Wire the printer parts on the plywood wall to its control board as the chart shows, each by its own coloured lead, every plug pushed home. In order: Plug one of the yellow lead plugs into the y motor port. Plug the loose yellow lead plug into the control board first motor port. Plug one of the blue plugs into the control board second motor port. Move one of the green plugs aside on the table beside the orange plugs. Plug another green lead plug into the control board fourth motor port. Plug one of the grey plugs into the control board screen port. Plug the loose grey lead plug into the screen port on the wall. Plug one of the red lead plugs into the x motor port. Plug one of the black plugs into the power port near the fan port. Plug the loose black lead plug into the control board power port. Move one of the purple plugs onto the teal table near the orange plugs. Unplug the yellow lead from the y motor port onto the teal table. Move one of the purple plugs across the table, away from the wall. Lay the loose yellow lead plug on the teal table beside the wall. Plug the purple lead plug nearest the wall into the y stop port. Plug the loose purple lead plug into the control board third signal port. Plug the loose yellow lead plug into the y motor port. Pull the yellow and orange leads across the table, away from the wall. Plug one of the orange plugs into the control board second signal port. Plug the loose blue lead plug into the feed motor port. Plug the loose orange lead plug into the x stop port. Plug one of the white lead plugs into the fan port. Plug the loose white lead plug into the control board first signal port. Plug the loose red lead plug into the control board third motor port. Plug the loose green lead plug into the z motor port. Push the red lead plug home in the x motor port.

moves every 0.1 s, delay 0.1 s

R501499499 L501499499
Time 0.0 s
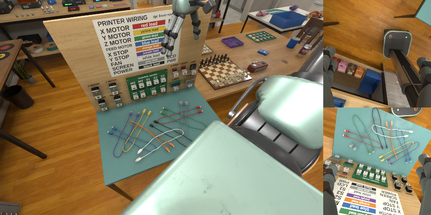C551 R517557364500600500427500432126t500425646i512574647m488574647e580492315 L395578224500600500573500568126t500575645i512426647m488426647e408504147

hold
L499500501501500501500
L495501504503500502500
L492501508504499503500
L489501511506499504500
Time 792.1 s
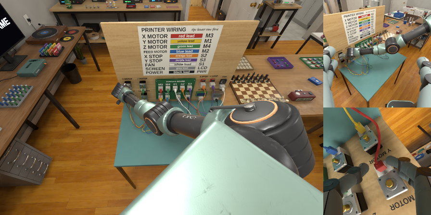C551 R445669417494573568414462533036t500478646i512521647m488542647e500603320 L412547278570529565568500427126t500575645i512426647m488426647e405488180

Rm500497502
Rm500497502
Rm500496501
R502499498m500497500
R502496494m500497498
R503492489m500499497
R505487481500499500500m500501497
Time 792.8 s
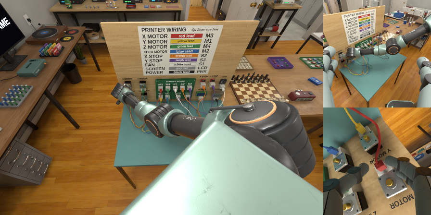C551 R445668415494573568414462533034t500478646i512521647m488538647e501604319 L412547278570529565568500427126t500575645i512426647m488426647e405488180

R508485475500498499500m500503499
R517488471500496498500i500501500m500502501
R527491470500494497500
R538495469500492497500
R545497468501491497500
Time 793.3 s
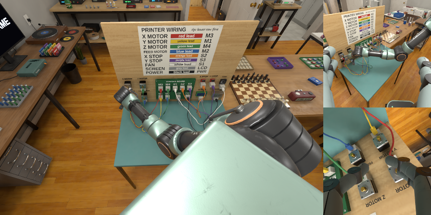C551 R454662402491574567410465527036t500478646i512521647m488541646e512618306 L412547278570529565568500427126t500575645i512426647m488426647e405488181

R550499466501491496500
R551499466501491496500
R551499466501491496500
R552500465501491496500
R550499466501491496500
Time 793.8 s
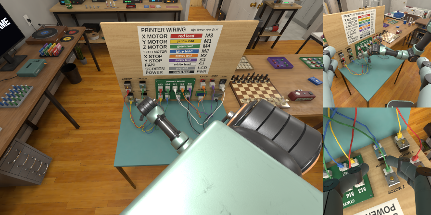C551 R479662383484573566405470510036t500478646i512521647m488541647e539629289 L412547278570529565568500427126t500575645i512426647m488426647e404488181

R550499467501490496500
R549499468501490496500
R546500469502489495500
R534500477502489496500
R522500485502489496500
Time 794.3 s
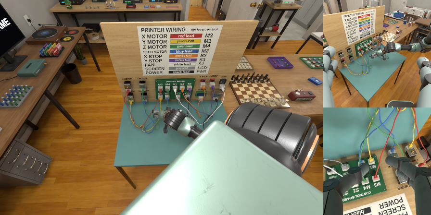C551 R503662367478573565403478491036t500478646i512521647m488541647e577621281 L412547279570529565568500427126t500575645i512426647m488426647e404488181

R510499493501493497500
hold
hold
hold
hold
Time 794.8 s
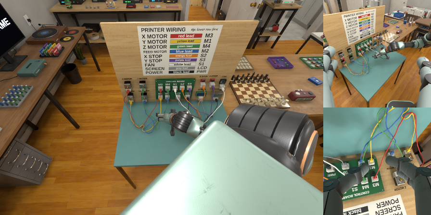C551 R507662364475573563403481483036t500478646i512521647m488541647e588614283 L412547279570529565568500427126t500575645i512426647m488426647e404488181

hold
hold
hold
hold
hold
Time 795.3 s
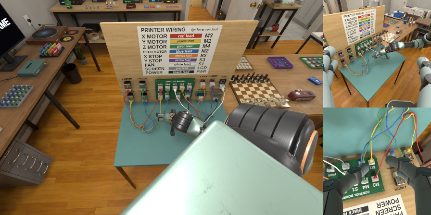C551 R506662364475573563403481483036t500478646i512521647m488541647e588614284 L412547279570529565568500427126t500575645i512426647m488426647e404488181

hold
hold
hold
hold
hold
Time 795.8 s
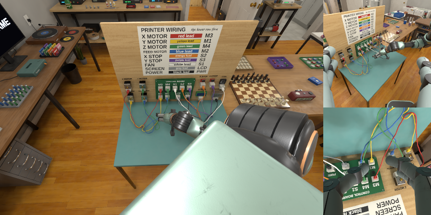C551 R506662364475573563403481483036t500478646i512521647m488541647e588614283 L412547279570529565568500427126t500575645i512426647m488426647e404488181

hold
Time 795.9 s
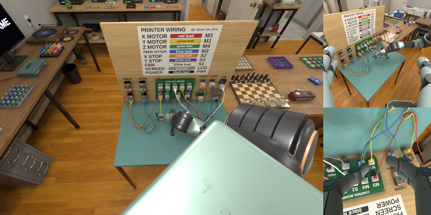C551 R506662364475573563403481483036t500478646i512521647m488541647e588614283 L412547279570529565568500427126t500575645i512426647m488426647e404488181

hold
hold
R501499499
done
